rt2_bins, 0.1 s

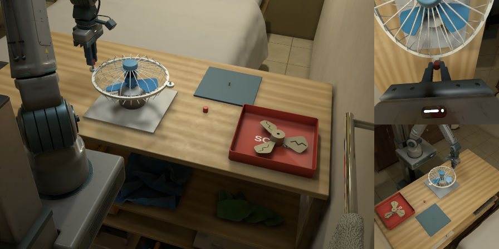R 506 112 153, 1 0 -100, -100 5 -1, 17. Base. Camera -529 -448 816, 76 17 -63, 24 -97 4

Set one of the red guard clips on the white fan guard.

0 128 128 125 128 128 128 255 128 128 128
